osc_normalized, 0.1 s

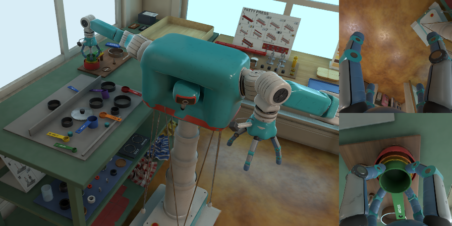R -224 -766 89, 0 0 -100, -74 -67 0, 50, tips 0 -32 123, 31 0 123, 0 32 123, -33 0 123. L 421 370 366, 1 0 -100, 1 -100 0, 126, tips 0 73 123, 73 0 123, 0 -73 123, -73 0 123. Base. Camera 1174 441 987, -74 -34 -58, -47 88 7

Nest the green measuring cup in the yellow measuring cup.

[-0.003, -0.004, -0.017, 0.000, 0.000, 0.000, 0.44, 0.000, 0.000, 0.000, 0.000, 0.000, 0.000, -0.006, -0.001, 0.004, 0.000, 0.000, 0.000, 0.000, 0.000, 0.000, 0.000, 0.000, 0.000, -1.00, 0.000, 0.000, 0.000, 0.000, 0.000, 0.000, 0.000, 0.000, 0.000, 0.000, 0.000, 0.000, 0.000, 0.000, 0.000]
